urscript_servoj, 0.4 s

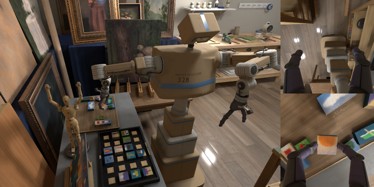R joints -39 84 -115 101 61 -21 -65, -230 -566 826, -12 -17 -98, -79 61 -1, 46, tips 0 -32 146, 0 31 146. L joints 110 7 -101 87 -83 20 -100, 395 104 1023, 0 0 -100, 0 -100 0, 126, tips 0 75 146, 0 -74 147. Torso joints 533. Base. Camera 1009 -596 1648, -83 23 -50, 25 97 2
servoj([-0.6822, 1.4650, -1.9988, 1.7707, 1.0729, -0.3607, -1.1417]) # right
rq_move(163) # right
set_thumb([0.000, -0.032, 0.146]) # right
set_index([0.000, 0.031, 0.146]) # right
servoj([1.9258, 0.1254, -1.7613, 1.5244, -1.4409, 0.3443, -1.7527]) # left
rq_move(0) # left
set_thumb([0.000, 0.075, 0.146]) # left
set_index([0.000, -0.074, 0.147]) # left
set_torso([0.533])
set_base([0.000, 0.000, 0.0000])

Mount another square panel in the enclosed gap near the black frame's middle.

servoj([-0.4484, 1.8393, -1.6903, 2.0801, 0.4265, -0.2793, -0.4635]) # right
rq_move(192) # right
set_thumb([0.000, -0.023, 0.144]) # right
set_index([0.000, 0.017, 0.143]) # right
servoj([1.9261, 0.1269, -1.7593, 1.5289, -1.4413, 0.3442, -1.7494]) # left
